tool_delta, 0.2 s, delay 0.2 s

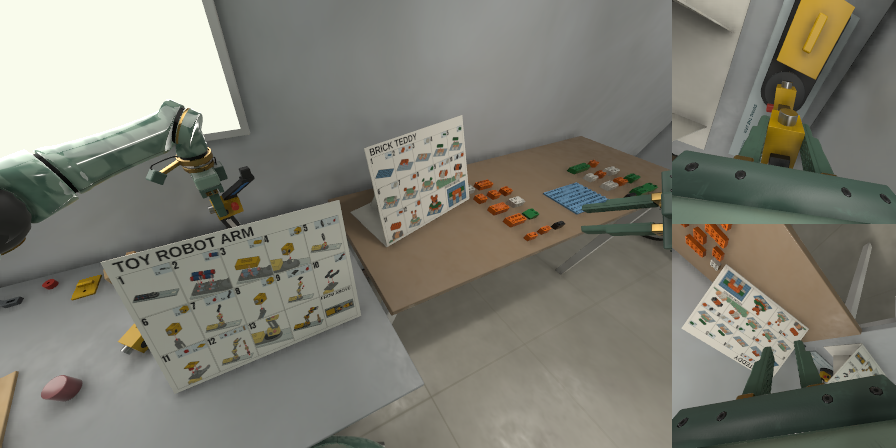R 440 268 273, -37 72 59, -22 55 -81, 27. L -306 389 441, -1 100 -1, -58 1 82, 38. Base. Head 3 46. Camera 569, 0 72 70, 100 0 0

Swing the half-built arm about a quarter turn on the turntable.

R500500500 L501496501501501528495 B500500500
